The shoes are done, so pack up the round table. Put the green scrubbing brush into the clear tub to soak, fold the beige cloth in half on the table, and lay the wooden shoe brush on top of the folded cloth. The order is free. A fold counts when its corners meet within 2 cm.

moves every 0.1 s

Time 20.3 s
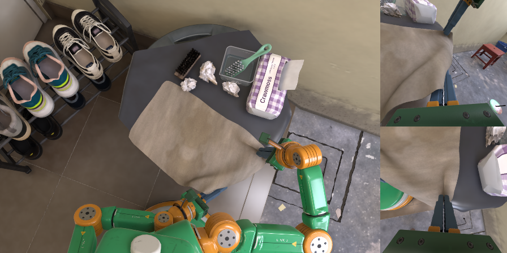C577 R553748288475595518558499582002e573705228 L529756262577545545562460432002e432731237

R492487504500499500500e501498509 L493466500470495488500
R491486510501498500500e501499514 L493468505471494486500
R490485514502498499500 L491471509471492485500
R491485516503497499500 L490474513473491486500
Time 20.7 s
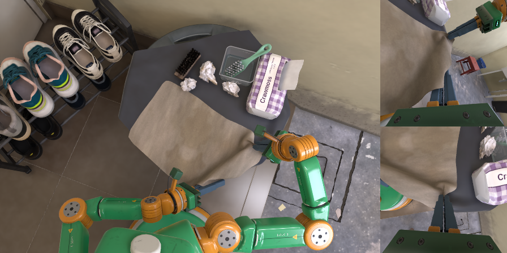C577 R549742293475595519555498583002e574703234 L525743265583546532555425464002e426724241

R491486516503497500500 L491477514476492487500
R494490511502498500500 L495485509484495492500
R497495505502499499500 L498493503493497496500
hold
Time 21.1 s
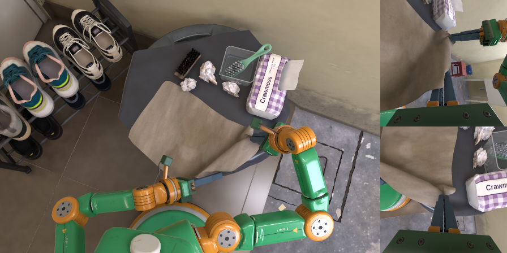C577 R547738297475595521553495585002e574701239 L524738269586544528549414484002e423721242

hold
hold
R500500500
hold
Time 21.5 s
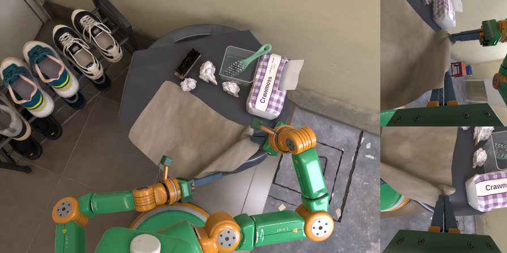C577 R547738297475595521553495585002e574701239 L524738269586544528549414484002e423721242

L499500500
hold
R498498500501499500500 L499499500498499499500
R494491504502493499500 L495491501486493494500
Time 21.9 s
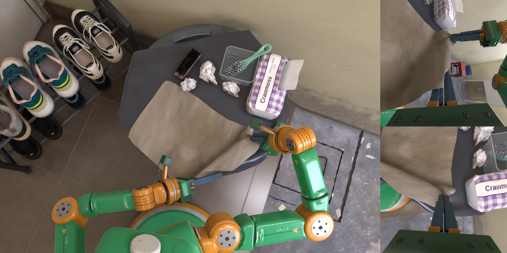C577 R547738298475595521552494586002e574701239 L523737269586543528548413488002e423721242

R488484508504487498500 L490482503474487488500
R485481510506485498500 L487477505469484485500e496511492
R485481510506484498500 L487477505468483484500
R484480512507483498500 L486478506469482484500
